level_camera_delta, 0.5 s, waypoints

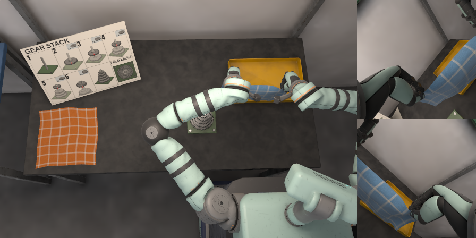R 405 1087 427, 1 100 2, 8 -2 100, 0, tips 9 34 102, 19 38 104, 4 48 103. L 213 1087 443, 0 100 2, -8 2 -100, 1, tips 12 -29 103, 18 -37 104, 4 -49 103. Base. Camera 1399, 2 96 27, 100 -2 0

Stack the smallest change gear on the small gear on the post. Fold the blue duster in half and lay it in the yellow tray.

R619525585534489500500t505510497i497491495m500501500 L618524566534490499499t503488496i498509496m500499500 B500500500
